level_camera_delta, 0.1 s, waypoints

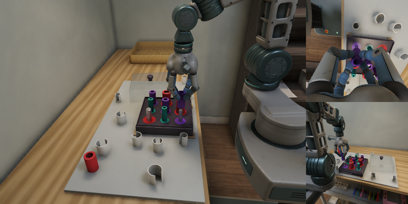R 88 370 651, 0 100 0, -70 0 71, 24, tips 0 -22 157, 21 0 157, 0 21 158, -23 0 157. Base. Camera 552, -2 52 85, 100 4 0

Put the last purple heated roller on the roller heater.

R501511510501501500485t500508497i488500495m500487494r511500495 B500500501
